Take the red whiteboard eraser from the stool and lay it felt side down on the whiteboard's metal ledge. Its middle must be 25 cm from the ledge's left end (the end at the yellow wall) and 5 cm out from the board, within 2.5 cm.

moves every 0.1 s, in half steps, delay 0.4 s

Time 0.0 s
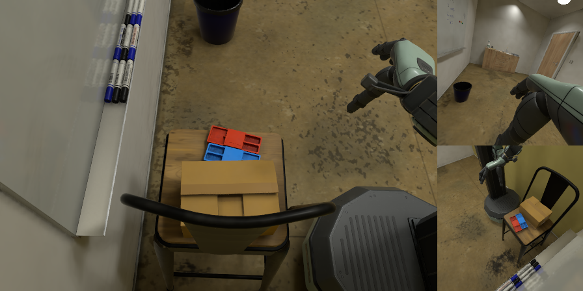C562 R579639365482590541549472583115t519487648i527625649m505626650r484626645e653638303

hold
R494500501500496500500
R488500500498488500500
R480502502496480503500
R472502501495472505500
R466502502494468503500
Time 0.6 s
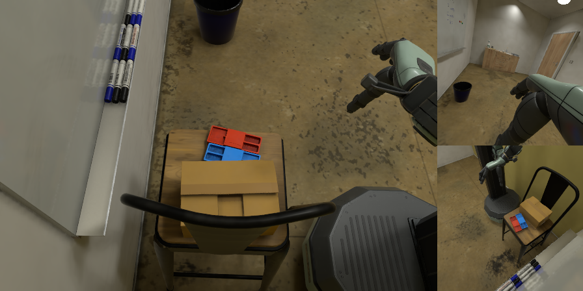C562 R579639365482590540549472583115t519487648i527625649m505626650r484626645e653638303

R464502503494466503500
R462502503495464505500
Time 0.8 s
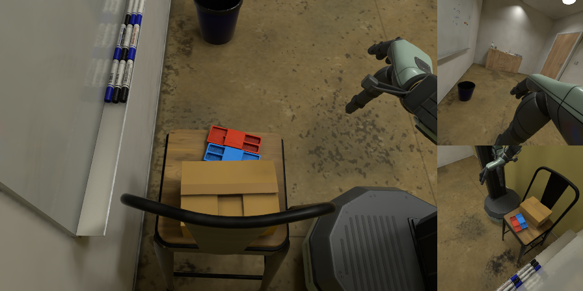C562 R577639365479590538544473586115t519487648i527625649m505626650r484626645e654638303

R462502503495464505500
R464504503495464505500
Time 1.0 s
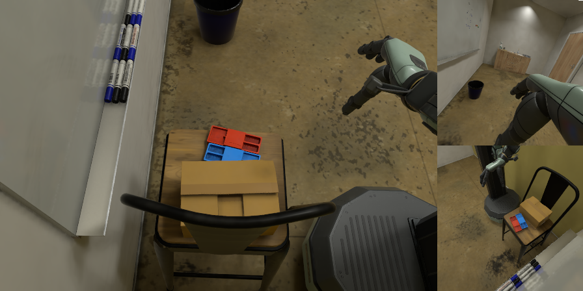C562 R574639365475590535537475590115t519487648i527625649m505626650r484626645e656638302

R464504503495466505500
R462504503495466505500
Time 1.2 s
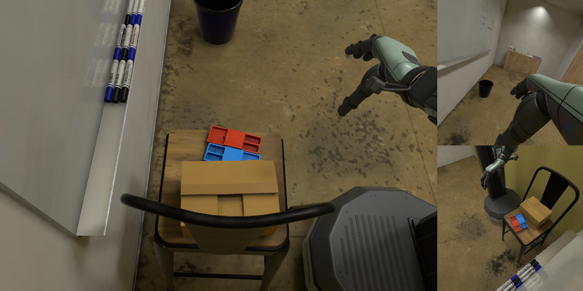C562 R569640365469591528522478595115t519487648i527625649m505626650r484626645e657638302

R460504503495464505500
R460506503495464505500
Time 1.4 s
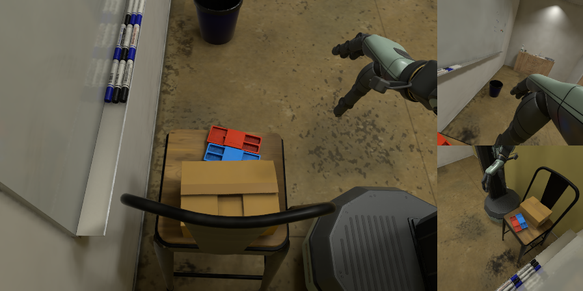C562 R565640365466591523512480597115t519487648i527625649m505626650r484626645e658637300

R462506505495466505500
R462506505495466505500
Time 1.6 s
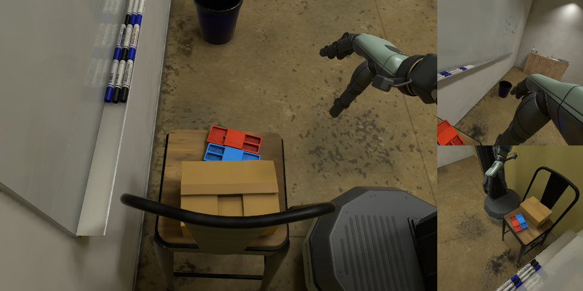C562 R560641365461591514496483598115t519487648i527625649m505626650r484626645e657637299

R460506503495464505500
R460508503495464505500
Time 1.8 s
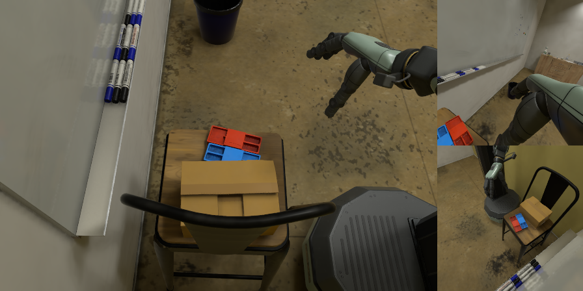C562 R557641365459591509486484598115t519487648i527625649m505626650r484626645e656637298

R460508505495466505500
R460510505494466503500
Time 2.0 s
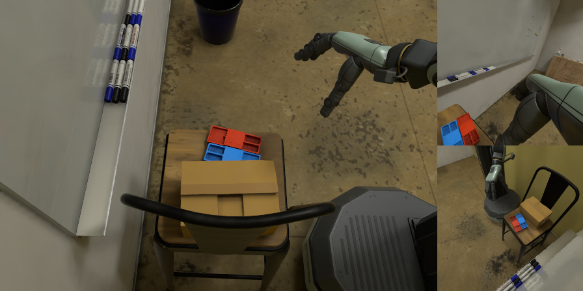C562 R551642365457590499470487595115t519487648i527625649m505626650r484626645e653638298

R460510505494466503500
R460512505495464505500
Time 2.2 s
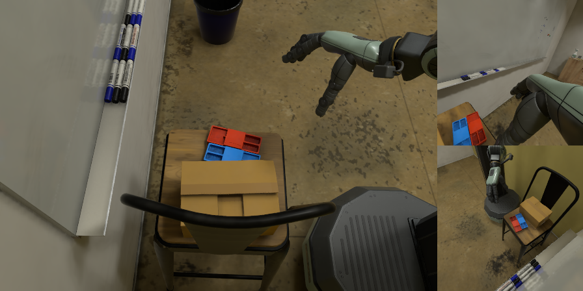C562 R547643365456589491458488590115t519487648i527625649m505626650r484626645e650638299

R462512505493464505500
R462512503492466503500
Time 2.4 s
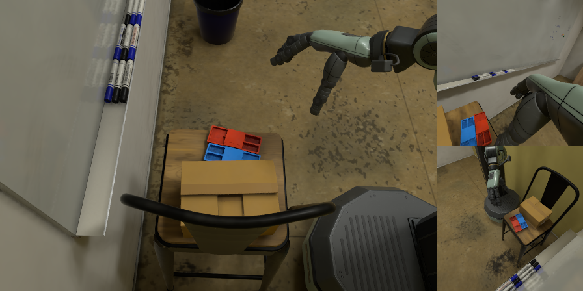C562 R543643365456589486449489585115t519487648i527625649m505626650r484626645e646639301

R460514503494466503500
R460516505494466503500
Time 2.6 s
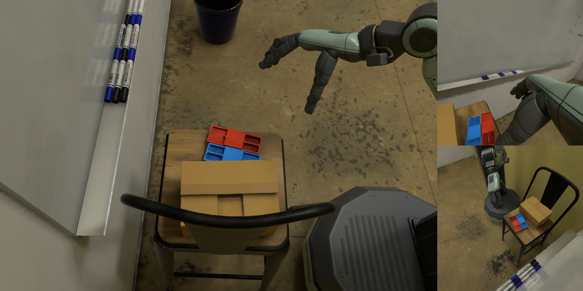C562 R539645366458588478438490578115t519487648i527625649m505626650r484626645e641639305

R462516505495466505500
R462518503495466505500
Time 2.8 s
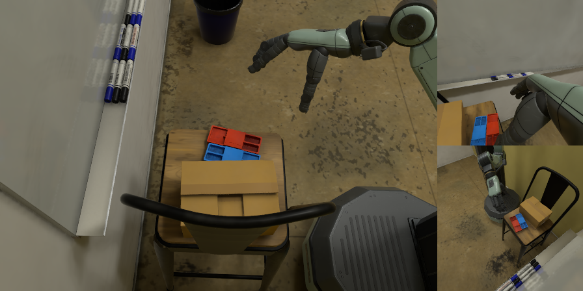C562 R534646366461586468426491567115t519487648i527625649m505626650r484626645e637638310

R462520503494466503500
R466520502494468503500
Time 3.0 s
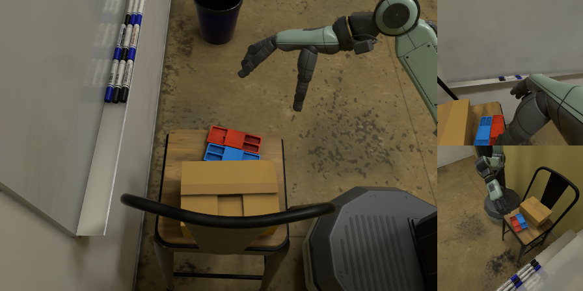C562 R530648366465585462418491556115t519487648i527625649m505626650r484626645e632638315

R470518504494470503500
R476516502496476503500
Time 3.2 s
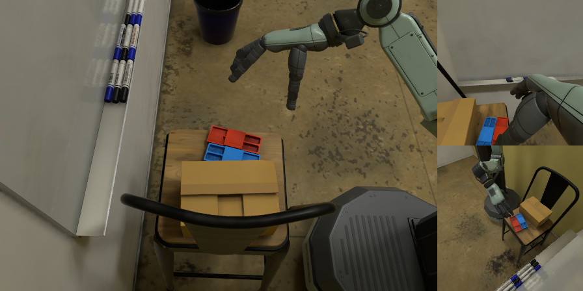C562 R526650366469584455411491545115t519487648i527625649m505626650r484626645e628637320

R482512501498482502500
R490508500498490500500
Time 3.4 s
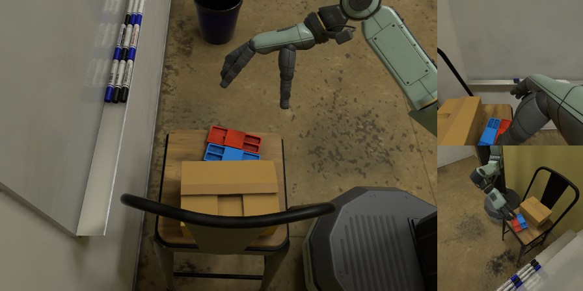C562 R523651366473583451407491536115t519487648i527625649m505626650r484626645e623635326

hold
hold
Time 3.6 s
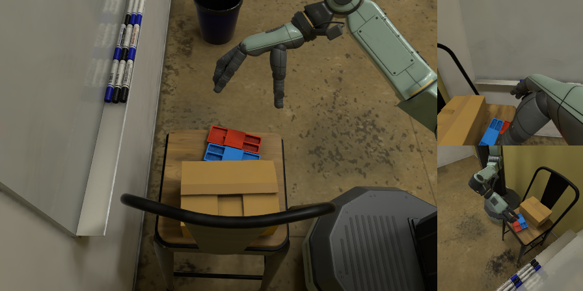C562 R519654366479581445403490522115t519487648i527625649m505626650r484626645e618632331

hold
Rt500498500i500503499m500501500
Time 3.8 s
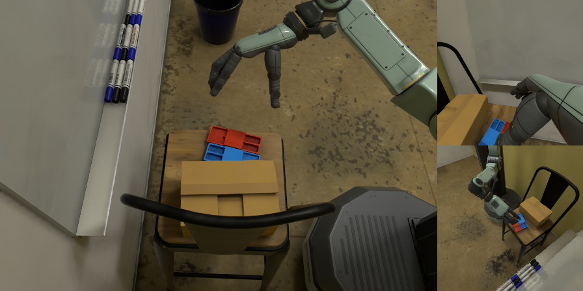C562 R517655366482581444402490516115t519487648i527625649m505626650r484626645e615631334

Rt500490496i500512494m500507496r500503498
Rt499481490i500521488m500515491r500512493
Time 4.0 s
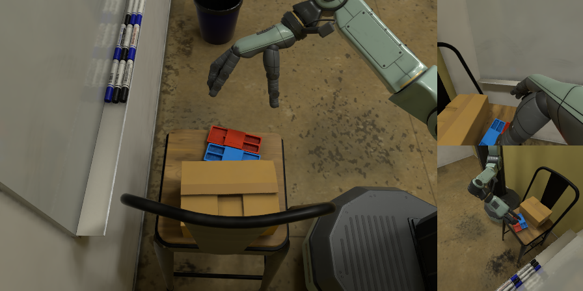C562 R517655366483580443402490516115t519487648i527625649m505626650r484626645e614630335

Rt502475483i500525480m500523483r500523485
Rt501479483i500520482m500522482r500524483
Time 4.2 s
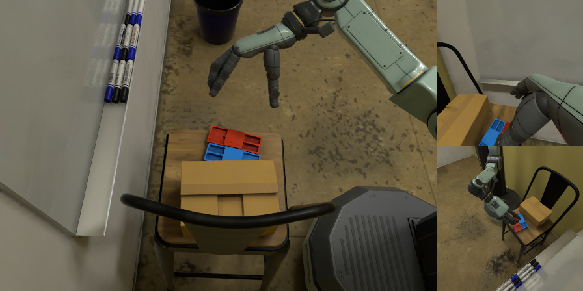C562 R517655366482580443402490516115t519487648i527625649m505626650r484626645e614630335

Ri500511487r500513488
Rt498495494i500505493m500507493r500506493
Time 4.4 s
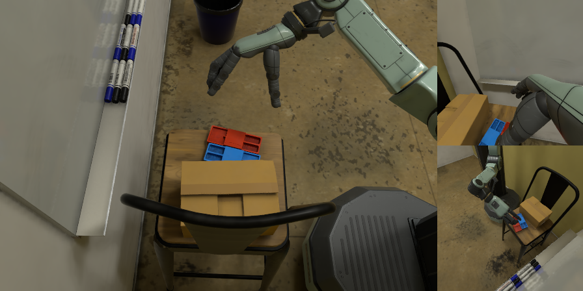C562 R517655366482580443402490516115t519484646i527629648m505628649r484627645e614630335

Rt499499497r500504495
Rt500500499r500504496
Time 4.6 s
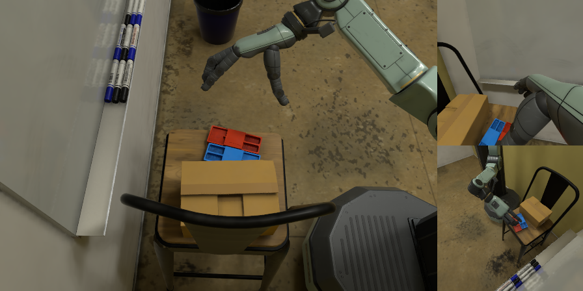C562 R517655366482580443402490516115t520464634i527648636m505645637r484644635e614630335

R500504500
R500516500e500516500
